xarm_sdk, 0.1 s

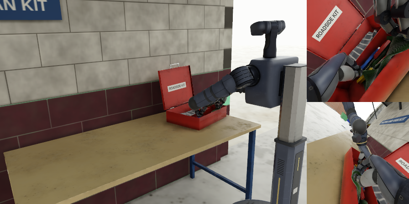R 530 -133 126, 3 39 -92, 6 92 39, 1, tips 15 42 122, 20 58 125, 4 57 125, -12 53 122, -28 55 109. L 588 16 73, 21 9 -97, -97 14 -20, 0, tips 15 -45 125, 22 -52 126, 3 -47 125, -13 -47 122, -28 -49 109. Base. Camera -775 1375 697, 80 -54 -25, -56 -82 -4
right.set_servo_cartesian([529.8, -132.5, 125.9, 157.1, 0.1, 176.1])
right.set_gripper_position(9)
right.move_thumb(15.5, 41.8, 122.5)
right.move_index(20.4, 58.4, 125.3)
right.move_middle(3.9, 57.2, 124.9)
right.move_ring(-12.2, 52.6, 122.0)
right.move_little(-27.6, 54.6, 109.4)
left.set_servo_cartesian([588.3, 16.4, 72.8, -168.4, 6.7, -96.8])
left.set_gripper_position(0)
left.move_thumb(14.7, -45.0, 124.9)
left.move_index(22.2, -51.7, 126.1)
left.move_middle(3.3, -47.0, 125.3)
left.move_ring(-12.5, -47.2, 121.7)
left.move_little(-27.8, -48.5, 109.1)
base.move(0.0, 0.0, 0.0)

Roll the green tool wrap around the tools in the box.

right.set_servo_cartesian([529.5, -132.7, 126.0, 157.1, 0.1, 176.1])
right.set_gripper_position(0)
right.move_thumb(17.0, 52.2, 118.6)
right.move_index(20.2, 49.9, 122.4)
right.move_middle(4.2, 53.3, 123.1)
right.move_ring(-12.2, 52.5, 122.0)
right.move_little(-27.6, 55.2, 109.4)
left.set_servo_cartesian([586.6, 17.5, 78.6, -168.4, 6.7, -96.8])
left.move_thumb(15.8, -52.5, 121.3)
left.move_index(20.7, -45.7, 123.4)
left.move_middle(4.3, -46.2, 124.0)
left.move_ring(-12.5, -49.2, 121.7)
left.move_little(-27.8, -50.5, 109.0)
